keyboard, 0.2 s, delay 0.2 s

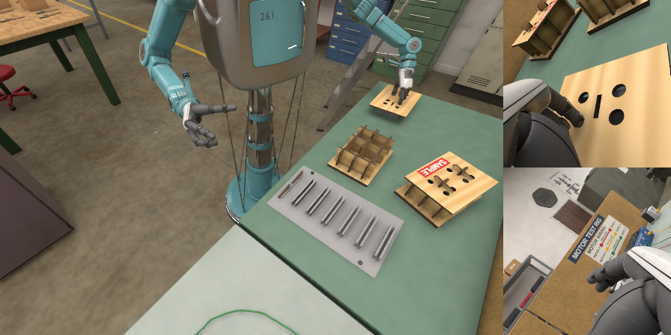R -78 360 469, 92 -16 -36, -35 4 -93, 96, tips 15 -12 123, 21 106 124, 4 106 125. L 659 659 1001, 0 100 0, 4 0 100, 36, tips 15 -11 124, 15 -80 125, 6 -44 67. Base. Camera 1587, -2 74 67, 100 2 0

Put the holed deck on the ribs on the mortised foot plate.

L> r49 x15 middle 0 -1 -2
